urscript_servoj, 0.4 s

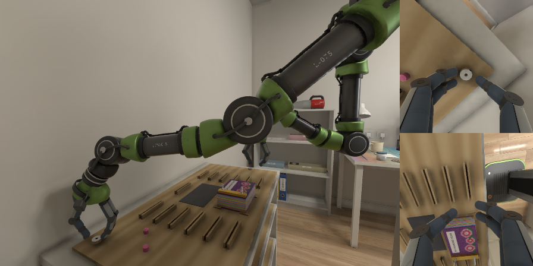R joints -28 -9 130 -19 -86 -154, 410 -86 130, 0 0 -100, -100 5 0, 32, tips 0 -25 146, 12 24 146, -12 24 147. L joints 19 43 41 -14 -46 -158, 726 460 39, 0 0 -100, 82 57 -1, 32, tips 0 25 145, 12 -24 147, -12 -24 147. Torso joints 644. Base. Camera 242 731 357, 48 -87 -11, -88 -48 -3
servoj([-0.4930, -0.1582, 2.2700, -0.3397, -1.4923, -2.6814]) # right
rq_move(190) # right
set_thumb([0.000, -0.025, 0.146]) # right
set_index([0.012, 0.024, 0.146]) # right
set_middle([-0.012, 0.024, 0.147]) # right
servoj([0.3270, 0.7461, 0.7217, -0.2473, -0.8080, -2.7498]) # left
rq_move(190) # left
set_thumb([0.000, 0.025, 0.145]) # left
set_index([0.012, -0.024, 0.147]) # left
set_middle([-0.012, -0.024, 0.147]) # left
set_torso([0.644])
set_base([0.000, 0.000, 0.0000])

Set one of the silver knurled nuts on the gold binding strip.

servoj([-0.4929, -0.1569, 2.2683, -0.3395, -1.4925, -2.6815]) # right
rq_move(189) # right
set_thumb([0.000, -0.026, 0.145]) # right
set_middle([-0.012, 0.024, 0.146]) # right
servoj([0.3271, 0.7636, 0.6401, -0.2631, -0.7448, -2.7270]) # left
rq_move(216) # left
set_thumb([0.000, 0.018, 0.145]) # left
set_index([0.012, -0.018, 0.147]) # left
set_middle([-0.012, -0.016, 0.147]) # left
set_base([0.000, 0.000, 0.0001])
